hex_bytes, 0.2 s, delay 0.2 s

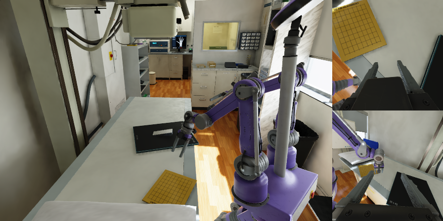R 332 441 1182, -85 20 -48, -50 -7 86, 80. L 60 687 955, -36 91 -21, -68 -11 72, 56. Camera 775, 0 39 92, 100 1 0

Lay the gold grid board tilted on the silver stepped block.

78B793A658D873D87B00097D6418A587A7F46884D4
